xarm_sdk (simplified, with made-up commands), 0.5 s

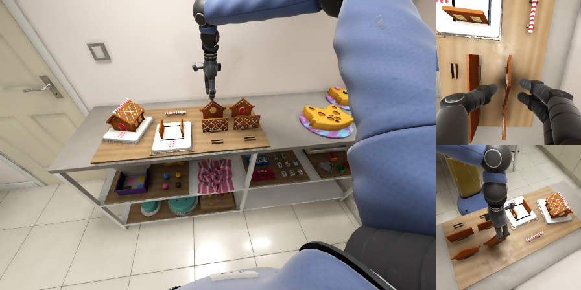R 926 -201 183, 6 0 -100, 99 -11 6, 40, tips 0 -32 176, 15 30 178, -15 30 178. Base. Camera 136 -27 614, 67 -18 -72, -26 -97 0
arm.set_servo_cartesian([926.2, -200.5, 183.4, 176.5, -0.4, 83.4])
arm.set_gripper_position(221)
arm.move_thumb(0.0, -32.0, 176.3)
arm.move_index(15.2, 30.3, 178.2)
arm.move_middle(-15.2, 30.1, 177.9)
base.move(0.0, 0.0, 0.0)

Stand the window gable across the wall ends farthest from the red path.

arm.set_servo_cartesian([928.3, -208.5, 176.7, 176.7, 0.0, 82.4])
arm.set_gripper_position(220)
arm.move_thumb(0.0, -31.4, 176.3)
arm.move_index(15.2, 30.4, 178.1)
arm.move_middle(-15.2, 30.2, 177.9)
